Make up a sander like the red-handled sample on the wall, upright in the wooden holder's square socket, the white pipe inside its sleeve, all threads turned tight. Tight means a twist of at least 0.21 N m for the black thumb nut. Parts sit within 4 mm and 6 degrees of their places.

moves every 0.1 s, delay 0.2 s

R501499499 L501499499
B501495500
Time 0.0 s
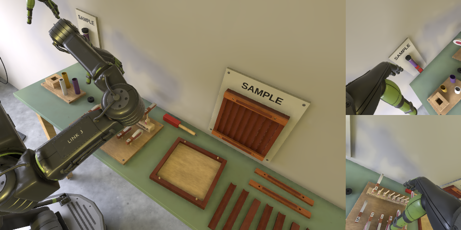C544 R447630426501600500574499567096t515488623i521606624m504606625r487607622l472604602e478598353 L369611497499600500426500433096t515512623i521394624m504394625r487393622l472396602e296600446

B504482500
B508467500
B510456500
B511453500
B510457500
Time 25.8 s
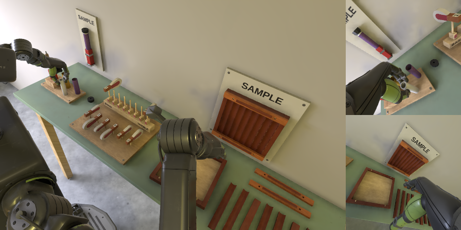C544 R528630337501600500574500567096t515488623i521606624m504606625r487607622l472604602e507622255 L384670467500600500445500416015t515471625i524440625m506440626r490459566l479461559e301639421

Lt502482494i499508497m499507496l501500497
Lr500500497
L501495500t501484495i498510497m500508497r500500497l501499498
L501487500l500500498
L500476501r500500497l500500498
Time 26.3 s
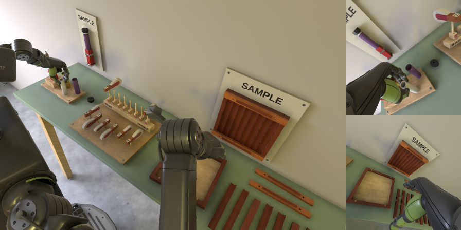C544 R528630337501600500574500567096t515488623i521606624m504606625r487607622l472604602e507622255 L384670467500600500445500416012t515467624i524439625m506441625r490459563l479461556e301639421

L499467501i498509497r500500497l500500498
L497461504e511499514
L494457509500500501500r500499498l500499498
L490455513
L486454517
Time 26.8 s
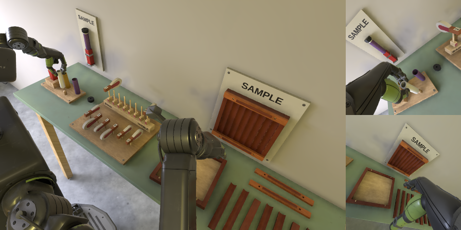C544 R528630337501600500574500567096t515488623i521606624m504606625r487607622l472604602e507622255 L383657467500600500445500416013t515468624i524439625m507441625r491460558l479460553e303638426

L483454519r499499499l500499499
L481455521
L480460523
L478464526r500499499
L480476523
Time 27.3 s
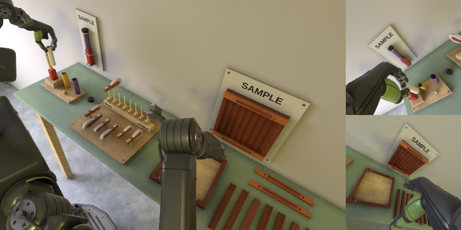C544 R528630337501600500574500567096t515488623i521606624m504606625r487607622l472604602e507622255 L375632476500600499445499416013t515468624i524439625m507441625r490458557l478458551e310633434

L486491516
L492499509
hold
L499500500501499500500
hold
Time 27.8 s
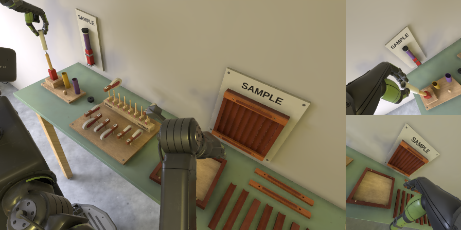C544 R528630337501600499574500567096t515488623i521606624m504606625r487607622l472604602e507622255 L366622486500600499445499417013t515468624i524439625m507441625r490457556l478458551e314630438

hold
hold
L500503499501500499500
L500507497501500498500
L499509497501500498500
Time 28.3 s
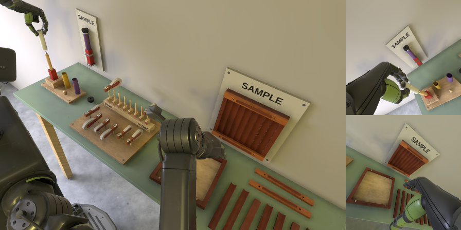C544 R528630337501600500574500567096t515488623i521606624m504606625r487607622l472604602e507622255 L366623486500600500446500416013t515468624i524439625m507441625r490457556l478458551e314631437

L499509498501500498500
L500510498
L500511499
L501513500e496507494
L501515500
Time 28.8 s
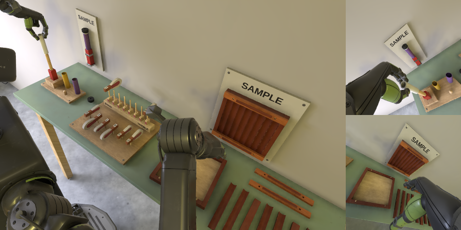C544 R528630337501600500574500567096t515488623i521606624m504606625r487607622l472604602e507622255 L365628485503600502446503416013t515468624i524439625m507441625r490457556l478458551e309634433

L500520500
L500524499
L500526499
L500525500
L501521500
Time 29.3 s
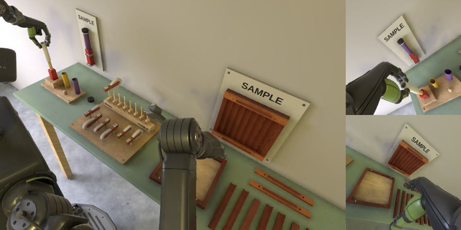C544 R528630337501600499574500567096t515488623i521606624m504606625r487607622l472604602e507622255 L365638485503600502446503416013t515468624i524439625m507441625r490457556l478458551e305637428

L501515500t500484495
L501511500e498506496
L500508499
L501504500
Lt501487496i499508497m499507497
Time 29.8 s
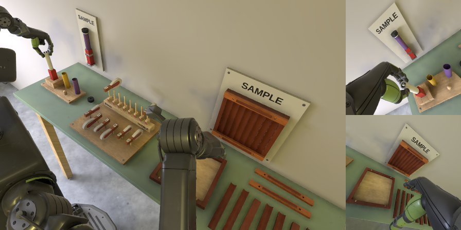C544 R528630337501600500574500567096t515488623i521606624m504606625r487607622l472604602e507622255 L365649486503600502446503416013t515468624i524440625m507441625r490457556l478458551e302640423

Lt501489497i499507498m499506497
L500500500t501487496m499507497
Lt501489497i499506498m500505498
Lt500496499i500502499m500502499
L500500500500501500500t500501500i500499500m500499500
Lt500503500i500497500m500497500
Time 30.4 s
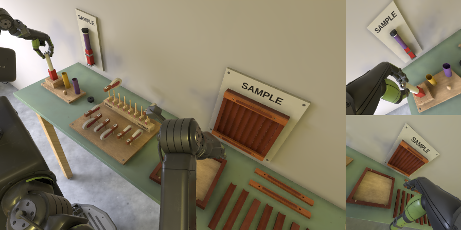C544 R528630337501600500574500567096t515488623i521606624m504606625r487607622l472604602e507622255 L365650485503600502446503416013t514468624i524440625m506441625r490457556l478458551e302641423

L501499500500500500500t500505500i500495500m500495500
L501491500t500512500i500487500m500486500r500500503l501502502
L503483499t501509500i499490500m500489500r500501504l501503503
L512483494500502500500t501505500r500502507l500501504
L524488489500505501500r500501504l500501504
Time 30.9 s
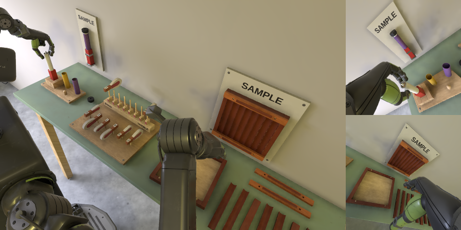C544 R528630337501600500574500567096t515488623i521606624m504606625r487607622l472604602e507622255 L365648485503600502445503416027t514475624i524432625m506433625r490457557l478459552e302640423

L534502483499507501500r500499503
L541515480499508501500r500500502
L543522478499508501500r500500502l500500502
L543523478499509501500
L539524480499509501500r500501501l501500502
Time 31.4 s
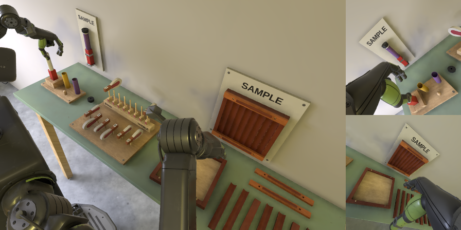C544 R528630337501600500574500567096t515488623i521606624m504606625r487607622l472604602e507622255 L379647479502600501438502422038t515480624i523427625m506426625r490459564l479461557e306637429

L533525483500508501500r500501501
L520524489500506500500r500501501
L508519495500504500500
L501510499500502500500
hold
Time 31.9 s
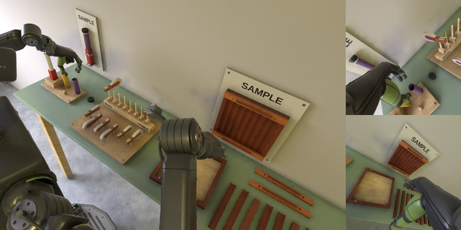C544 R528630337501600499574500567096t515488623i521606624m504606625r487607622l472604602e507622255 L397660470499600500427500432038t515480624i523426625m506426625r490460566l479461559e310634434

hold
hold
L500504501
L500509502
L500513502e499505497
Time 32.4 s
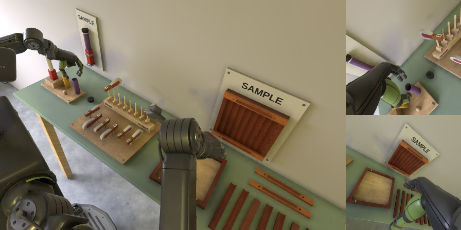C544 R528630337501600500574500567096t515488623i521606624m504606625r487607622l472604602e507622255 L397663470499600500426500433038t515480624i523426625m506426625r490460566l479461559e309634433

L500514502
L500513501
L500511500
hold
L500501499
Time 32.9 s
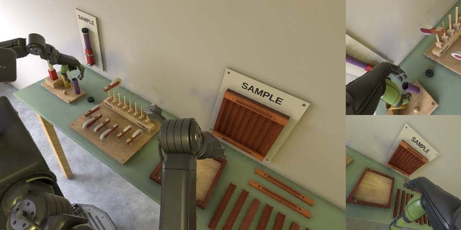C544 R528630337501600500574500567096t515488623i521606624m504606625r487607622l472604602e507622255 L397670471499600500426500433038t515480624i523426625m506426625r490460566l479461559e309635432

hold
hold
Lt500495500i500504500m500505500
hold
Lt500495500i500504500m500505500
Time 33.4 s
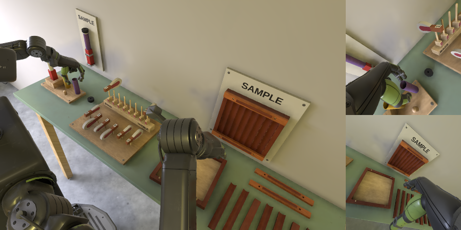C544 R528630337501600500574500567096t515488623i521606624m504606625r487607622l472604602e507622255 L397671470499600500426500433038t515480624i523427625m506427625r490460566l479461559e308635432

Lt500496500i500504500m500505500
Lt500496500i500504500m500505500
Lt500496500i500504500m500505500
Lt500496500i500504500m500505500
Lt500496500i500504500m501505500
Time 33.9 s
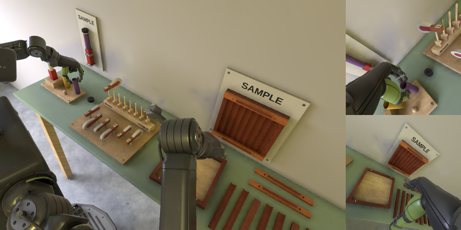C544 R528630337501600500574500567096t515488623i521606624m504606625r487607622l472604602e507622255 L397671470499600500426500433023t515472624i523434625m506435625r490460566l479461559e308635432

Lt500501500i500505500m501500500
Lt500498499i500501500m500501499
Lt500491497i500502499m499504498r500500499l500499499
Lt501484495i499504498m499507497r500500497l500500498
L501498500t501487497l501500497
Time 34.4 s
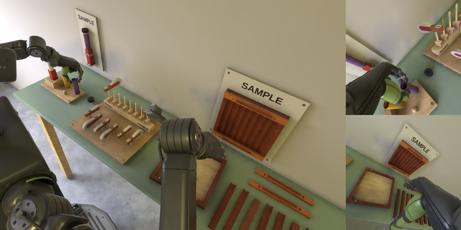C544 R528630337501600500574500567096t515488623i521606624m504606625r487607622l472604602e507622255 L397671470499600500426500433019t515472624i524437626m506438625r490460566l479461559e308635432

L501492500r500500497l501500497
L500484501i499506499r500500497
L499474501r500500497l500500498
L498466501500500499500r500500497l500500498
L493461503501500499500
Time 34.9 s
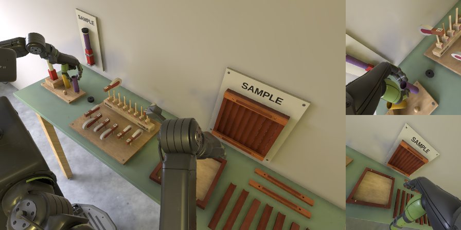C544 R528630337501600500574500567096t515488623i521606624m504606625r487607622l472604602e507622255 L397667471500600500426500433017t515469624i523437625m506438625r490460561l479461555e309635432

L486459505502500498500r500499497l500499498
L478459507503500497500
L472459509504500496500
L470461511504500496500m500506498r499499499l500499499
L469462512504500496500
